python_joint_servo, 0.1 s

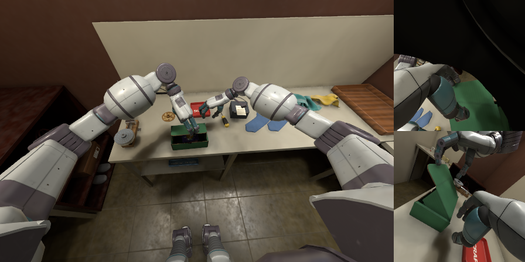R joints 57 44 -60 87 107 -61 -70, 660 -130 124, 5 23 -97, -3 97 22, 45, tips 21 25 153, 30 90 154, 6 91 154. L joints 63 30 -61 98 104 -96 -88, 522 9 209, -2 -15 -99, 85 51 -9, 80, tips 21 -8 153, 30 -108 154, 6 -108 154. Torso joints 562. Base. Camera 109 -6 733, 58 -5 -81, -9 -100 0
right.servo_j([1.002, 0.769, -1.044, 1.514, 1.859, -1.063, -1.218])
right.gripper.move(0.045)
right.move_thumb(0.021, 0.025, 0.153)
right.move_index(0.030, 0.090, 0.154)
right.move_middle(0.006, 0.091, 0.154)
left.servo_j([1.101, 0.532, -1.057, 1.709, 1.816, -1.670, -1.528])
left.gripper.move(0.080)
left.move_thumb(0.021, -0.008, 0.153)
left.move_index(0.030, -0.108, 0.154)
left.move_middle(0.006, -0.108, 0.154)
torso.move(0.562)
base.move(0.000, 0.000, 0.000)

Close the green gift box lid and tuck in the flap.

right.servo_j([1.042, 0.673, -1.069, 1.404, 1.858, -1.122, -1.172])
right.move_middle(0.006, 0.090, 0.154)
left.servo_j([1.101, 0.533, -1.058, 1.708, 1.815, -1.669, -1.529])
left.gripper.move(0.079)
left.move_index(0.029, -0.106, 0.154)
left.move_middle(0.006, -0.109, 0.155)
